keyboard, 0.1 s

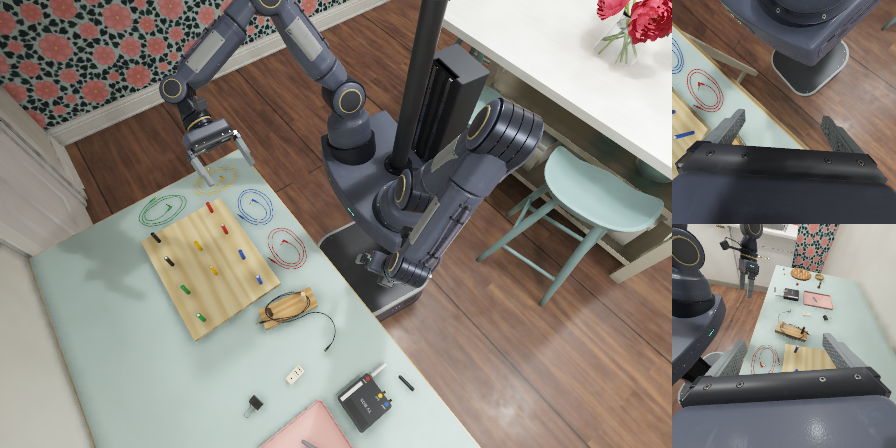R -261 721 567, 54 49 -68, -69 -21 -70, 110. L 115 909 386, -16 91 38, 91 29 -29, 110. Camera 1043, 0 87 50, 100 0 0

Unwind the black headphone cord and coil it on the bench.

L> d4 f8 s1 k1 e12 j1
